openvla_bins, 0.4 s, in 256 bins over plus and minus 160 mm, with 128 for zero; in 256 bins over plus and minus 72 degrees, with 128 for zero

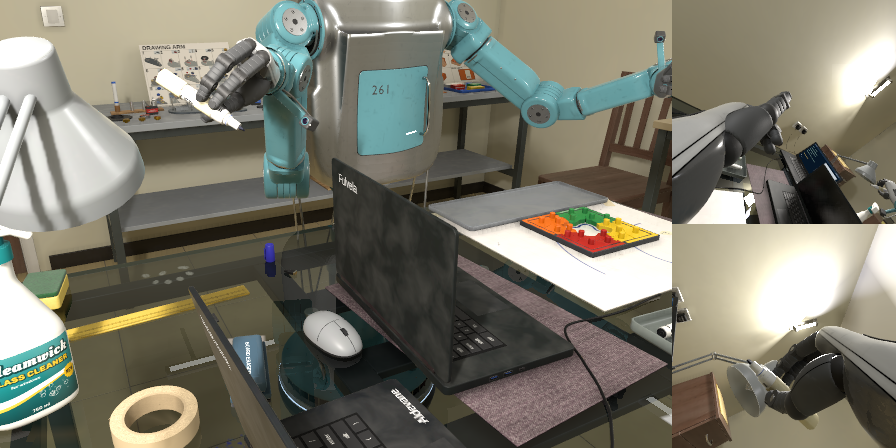R -145 -139 634, -54 66 -51, 26 -45 -85, 13, tips 16 32 124, 24 61 125, 7 60 125. L 577 -262 1011, -92 16 -35, -39 -35 85, 0, tips 64 -95 80, 22 -68 99, 5 -70 104. Base. Camera 469, -1 -93 -37

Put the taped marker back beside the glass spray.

72 188 154 145 156 111 0 128 128 128 128 128 128 128 128 128 128 128 128 128 128 128 0 128 128 128 128 128 128 128 128 128 128 128 128
